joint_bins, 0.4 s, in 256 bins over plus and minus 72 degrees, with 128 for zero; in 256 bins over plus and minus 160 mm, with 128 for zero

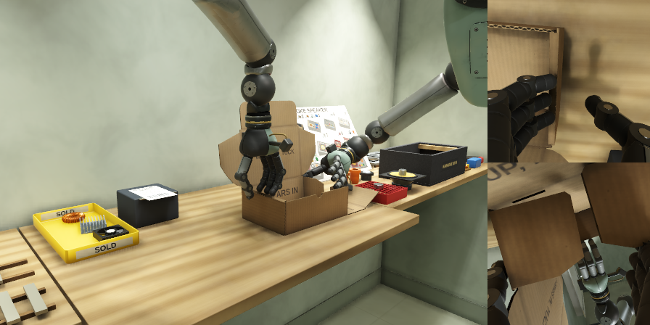R joints 68 44 -110 70 -3 59 -24, 552 -117 80, -7 95 -29, -97 1 26, 126, tips 0 -75 145, 23 72 147, 0 73 146, -23 73 147. L joints 96 27 -113 98 -67 2 70, 520 120 97, 1 -3 -100, 1 100 -3, 35, tips 0 27 145, 23 -21 144, 0 -26 146, -23 -22 145. Torso joints 772. Base. Camera -105 673 321, 76 -62 -19, -63 -78 0

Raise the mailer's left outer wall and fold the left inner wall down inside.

128 128 128 128 128 128 128 255 128 126 128 128 130 128 128 129 128 128 130 128 128 128 128 128 128 128 128 70 128 128 128 128 125 128 128 128 128 128 125 128 128 128 128 128
